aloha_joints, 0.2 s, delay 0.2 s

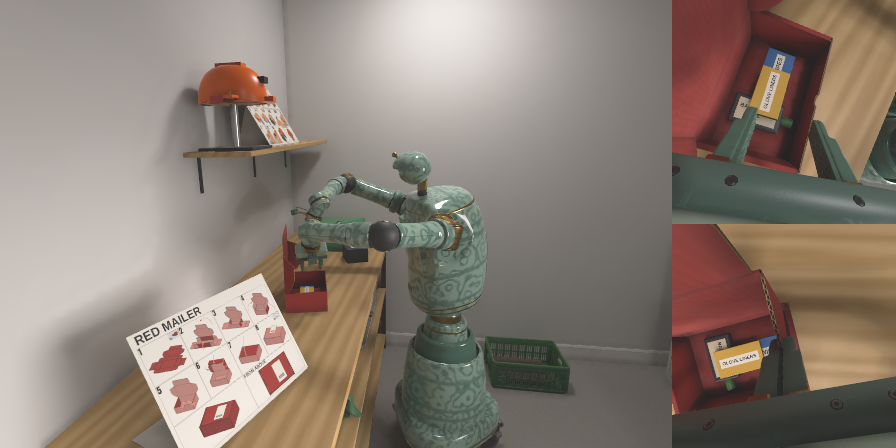R joints 127 20 -109 92 -115 87 49, 600 -80 183, 38 -4 -93, -6 -100 2, 2. L joints 116 40 -105 91 -71 68 -64, 565 99 163, 1 -59 -80, -100 -8 5, 55. Torso joints 227. Base. Camera 579 1560 668, -7 -97 -23, -100 8 -3
[2.031, 0.697, -1.829, 1.583, -1.242, 1.179, -1.112, 0.50, 2.215, 0.348, -1.905, 1.607, -2.012, 1.523, 0.858, 0.02, 0.227, 0.000, 0.000, 0.000]

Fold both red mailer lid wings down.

[2.131, 0.882, -1.802, 1.547, -1.224, 1.358, -1.184, 0.42, 2.218, 0.333, -1.914, 1.593, -2.008, 1.537, 0.843, 0.00, 0.227, 0.000, 0.000, 0.000]
